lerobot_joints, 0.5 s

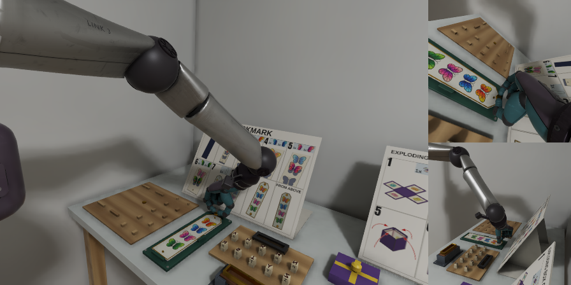R joints 12 98 -41 44 -86 -74 48, 625 -153 20, 2 5 -100, 41 91 6, 2, tips 18 34 106, 18 57 108, 7 45 64, -10 42 57, -22 41 52. Torso joints 872. Base. Camera -6 -306 423, 93 25 -26, 27 -96 4
{"j1.pos": 11.9, "j2.pos": 97.8, "j3.pos": -40.5, "j4.pos": 44.2, "j5.pos": -86.4, "j6.pos": -73.9, "j7.pos": 48.4, "grip.pos": 2, "thumb_x.pos": 17.6, "thumb_y.pos": 33.9, "thumb_z.pos": 106.2, "index_x.pos": 18.4, "index_y.pos": 57.2, "index_z.pos": 107.9, "middle_x.pos": 6.5, "middle_y.pos": 44.6, "middle_z.pos": 63.9, "ring_x.pos": -10.3, "ring_y.pos": 42.3, "ring_z.pos": 57.1, "little_x.pos": -21.7, "little_y.pos": 41.1, "little_z.pos": 51.8, "t1.pos": 871.9, "forward.pos": 0.0, "left.pos": 0.0, "turn_left.pos": 0.0}

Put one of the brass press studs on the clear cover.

{"j1.pos": 11.8, "j2.pos": 98.3, "j3.pos": -40.2, "j4.pos": 44.7, "j5.pos": -86.0, "j6.pos": -73.3, "j7.pos": 47.4, "grip.pos": 0, "thumb_x.pos": 17.9, "thumb_y.pos": 37.7, "thumb_z.pos": 104.1, "index_x.pos": 19.4, "index_y.pos": 54.0, "index_z.pos": 106.5, "middle_x.pos": 6.5, "middle_y.pos": 44.6, "middle_z.pos": 63.9, "ring_x.pos": -10.5, "ring_y.pos": 42.6, "ring_z.pos": 57.1, "little_x.pos": -21.1, "little_y.pos": 40.3, "little_z.pos": 52.3, "t1.pos": 871.9, "forward.pos": -0.1, "left.pos": 0.3, "turn_left.pos": 0.0}
